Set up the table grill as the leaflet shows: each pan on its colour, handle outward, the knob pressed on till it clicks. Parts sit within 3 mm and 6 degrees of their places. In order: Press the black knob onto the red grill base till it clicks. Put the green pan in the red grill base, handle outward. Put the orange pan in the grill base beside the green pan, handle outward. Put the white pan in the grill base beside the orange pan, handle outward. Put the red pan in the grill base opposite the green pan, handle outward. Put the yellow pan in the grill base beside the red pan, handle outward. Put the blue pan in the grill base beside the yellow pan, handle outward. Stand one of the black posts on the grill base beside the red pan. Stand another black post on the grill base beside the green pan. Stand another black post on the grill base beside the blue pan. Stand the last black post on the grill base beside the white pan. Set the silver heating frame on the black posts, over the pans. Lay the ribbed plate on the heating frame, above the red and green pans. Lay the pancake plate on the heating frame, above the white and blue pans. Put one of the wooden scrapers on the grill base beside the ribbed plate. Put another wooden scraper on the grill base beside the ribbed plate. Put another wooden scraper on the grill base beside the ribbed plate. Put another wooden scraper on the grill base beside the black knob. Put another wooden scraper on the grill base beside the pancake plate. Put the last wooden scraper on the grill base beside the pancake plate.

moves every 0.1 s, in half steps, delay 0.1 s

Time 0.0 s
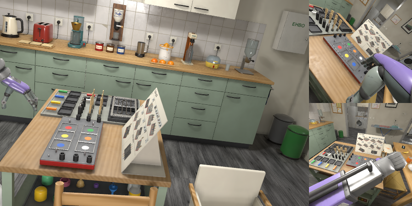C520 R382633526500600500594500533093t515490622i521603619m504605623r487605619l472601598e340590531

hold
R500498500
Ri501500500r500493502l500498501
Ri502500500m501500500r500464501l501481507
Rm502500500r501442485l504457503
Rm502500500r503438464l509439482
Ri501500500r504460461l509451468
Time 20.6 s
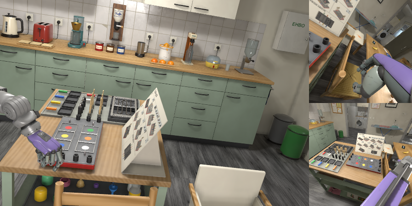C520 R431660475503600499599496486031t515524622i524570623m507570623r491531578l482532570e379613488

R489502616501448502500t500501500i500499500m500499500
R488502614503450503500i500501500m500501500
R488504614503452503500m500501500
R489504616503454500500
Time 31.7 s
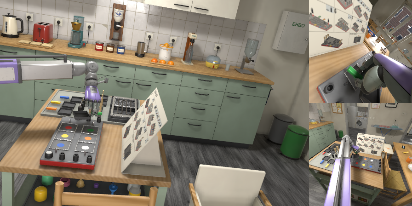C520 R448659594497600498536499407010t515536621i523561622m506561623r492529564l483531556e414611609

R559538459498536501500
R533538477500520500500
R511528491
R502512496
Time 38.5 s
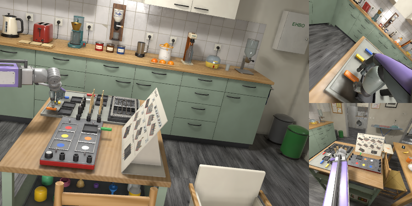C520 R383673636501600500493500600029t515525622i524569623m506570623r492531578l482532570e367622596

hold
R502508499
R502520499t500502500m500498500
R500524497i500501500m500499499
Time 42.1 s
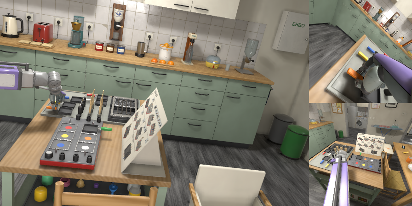C520 R383677636500600500493500600010t514535621i523559622m505561621r492529569l484530560e368626596

R499476498
Ri498484495r500500496l500501499
hold
hold
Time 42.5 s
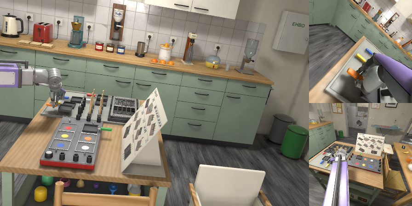C520 R383673636500600500493500600010t515535621i524559622m505561621r492528566l483530558e368623596

R500478497
R503456495502502499500
R508440491502510499500
R514436485500516500500
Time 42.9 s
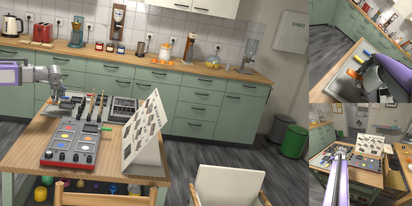C520 R384667636500600500494500600010t514534621i525558622m505561621r492528565l483531557e368619595

R526436475500530500500
R538438464500544500500
R547452454500554500500
R552470450499560498500
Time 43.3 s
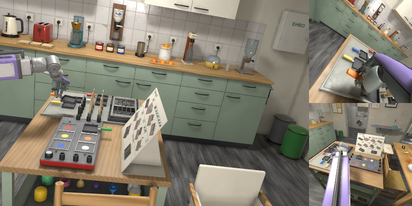C520 R391654630500600500520500598010t514534621i525558622m505561621r492528565l483531557e367609591

R555486447500564497500
R556496446500566497500
R556504446499566498500
R557508447497566497500
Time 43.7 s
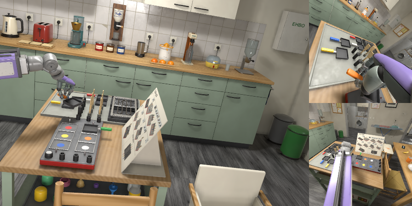C520 R402652619500600501562500578010t514534621i525558622m505561621r492528565l483531557e366606584

R556510448497566497500t506526488m500489495r500501498l500501500
R555512447497566497500
R556512446497566497500
R556510448497564497500
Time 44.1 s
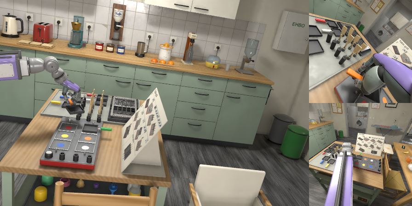C520 R414654608500600500592500540010t514534621i525558622m506561621r492529564l483531557e367607583

R556510448499564498500
R556512448497566500500
R556512448496566498500
R556512446496566498500
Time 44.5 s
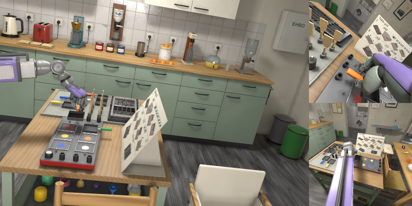C520 R427657597500600499600500493010t514534621i525558622m506561621r492529564l483531557e375609585

R556512446496566498500
R556512448497566500500
R556512448497566500500t507526488r499500498
R556512446497564500500
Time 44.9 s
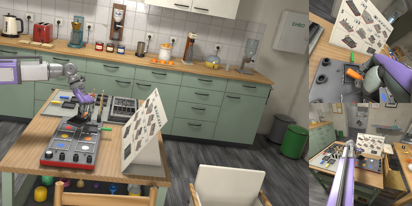C520 R439659586499600499585500447010t514534621i525558622m506561621r492529564l483531557e388611588

R556512446497564500500
R557512447497566500500
R556514448496566501500
R555516447498566501500
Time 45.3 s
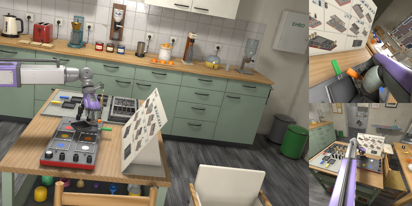C520 R451662575499600499551500414010t515534622i525558622m506560621r492529564l483532556e408613590

R553516448498564501500
R550518451498558501500
R538524464498542501500
R521526479498524501500
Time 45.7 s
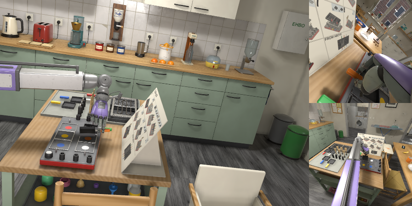C520 R462666565498600499509499400010t516534622i525558622m506560621r492529564l483532556e431616587

R506514492498510501500
R500502497
R499498498500500500500
hold
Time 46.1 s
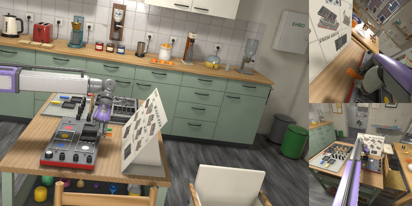C520 R464669564497600499502499400010t516534622i525558622m506560621r492529564l483532556e437620585

hold
hold
R497498500
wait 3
R496500495504502505500
R493504495505506509500
R495508494
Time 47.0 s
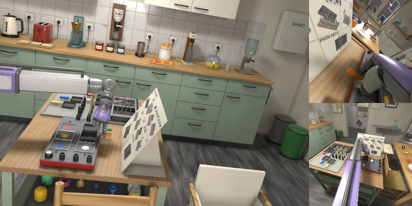C520 R464670564496600500501500400010t516534622i525558622m506560621r492529564l483532556e437620585

R497510497501502502500
R497508497
R499506498
R499504498
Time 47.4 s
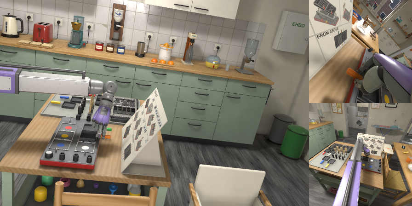C520 R463672563493600501499501400010t516534622i525558622m506560621r492529564l483532556e438621584

hold
hold
R499498498
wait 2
Rt505520492i497488496m500492496r500500499
Rt502507498i499496499m500497499
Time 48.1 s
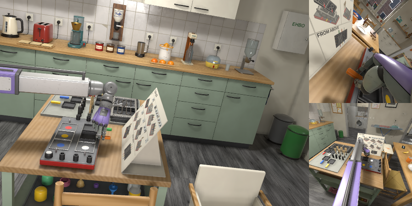C520 R463673563493600501499501400010t516534622i525558622m506560621r492529564l483532556e438622584

Rt500499500i500501500m500501500r499500500l499500500
Rr499500500l499500500
Ri500501500m500501500r500500499l501500500
Rt500500499i500501500m500501500r501500500l501500500
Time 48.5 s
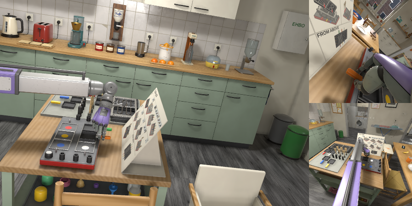C520 R463673563493600501499501400015t515531622i525560622m507562622r492529564l482531556e439622584

Rt500498500i500503501m500503500l501500501
Rt500494500i500510501m500507501r500500503l501499504
Rt500493500i499511501m500509501r499501506l501499507
Rt500495500i499508500l500500506
Rt500499500m500503500r500500506l500501509
Ri500499499m500499500r500501507
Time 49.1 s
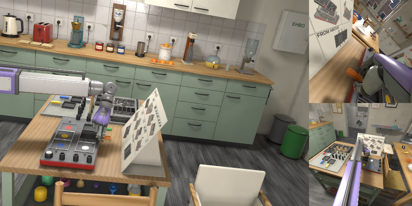C520 R463673563493600501499501400030t515525622i524570624m507571623r492529570l483530562e439622584

Rr500502506l500501505
Ri500499500r500501503
Rr499501502l500501502
R499496498l500501503
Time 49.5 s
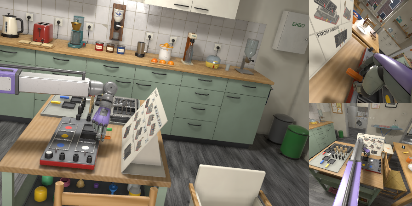C520 R463673563493600501499501400029t515526622i524570623m507570623r492531577l482532568e439622584

R499490498l500501502
R497474500
R495456504500496500500
R483440523500480500500
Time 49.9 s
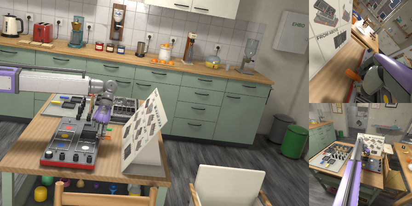C520 R463669563493600501499501400029t515526622i524570623m507570623r491531579l482532570e439620584

R470434545500464500500
R459444565498448501500
R455458576500440503500
R451470580500436503500
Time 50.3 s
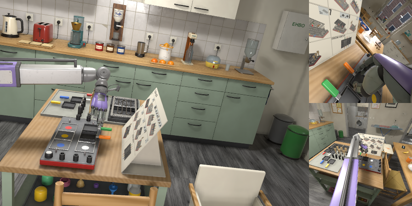C520 R457657574492600499529501404029t515526622i524570623m507570623r491531579l482532570e427610591

R452476579500436500500
R455480579500436500500
R457482578500438503500
R458484579500436503500
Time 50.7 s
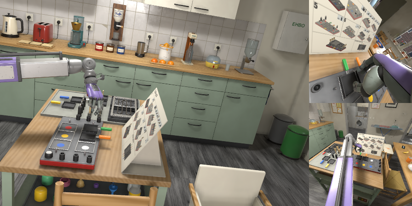C520 R447653591493600494569500428029t515526622i524570623m507570623r491531579l482532570e408605600

R461486580500436500500
R462486578500436500500
R465486578500438500500
R468486581501436502500
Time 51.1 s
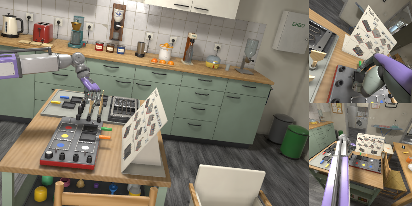C520 R439650608496599489595500468029t515526622i524570623m507570623r491531579l482532570e393603606

R470486582500436503500
R475484583500436500500
R476486585500436500500
R479486585500436500500
